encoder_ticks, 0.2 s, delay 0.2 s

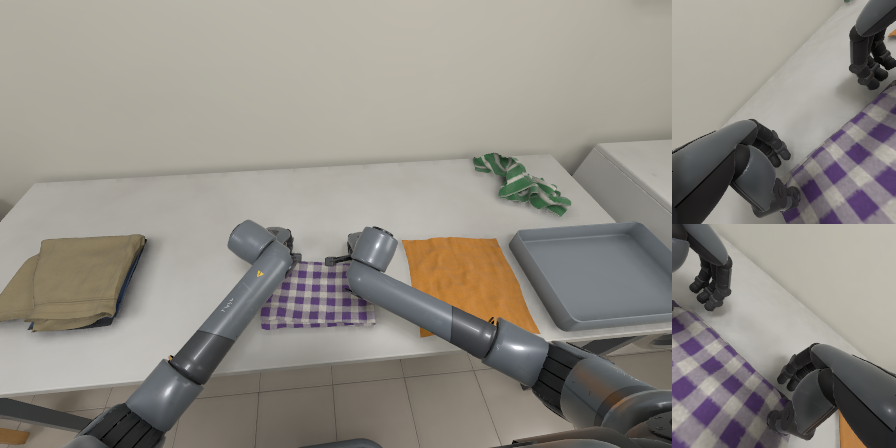R joints 19 32 -49 100 5 -69 61, 551 -114 837, -4 0 -100, 100 -5 -4, 38, tips 17 20 124, 26 74 125, 6 74 125, -15 74 121. L joints 18 14 -34 89 5 -63 27, 592 78 837, -2 2 -100, -97 23 3, 38, tips 16 -20 123, 26 -74 124, 6 -74 125, -15 -74 121. Torso joints 736. Base. Head -7 49. Camera 128 -10 1488, 66 -8 -75, -12 -99 0
2265,2410,1490,3187,2104,1262,2745,38,17,20,124,26,74,125,6,74,125,-15,74,121,2248,2202,1661,3057,2101,1329,2358,38,16,-20,123,26,-74,124,6,-74,125,-15,-74,121,736,0,0,2048,1970,2602

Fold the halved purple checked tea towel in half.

2260,2404,1483,3166,2093,1282,2750,38,17,20,124,26,74,125,6,74,125,-15,74,121,2246,2199,1657,3035,2095,1353,2361,38,17,-20,123,26,-73,124,6,-74,125,-15,-74,121,736,0,0,2048,1970,2602
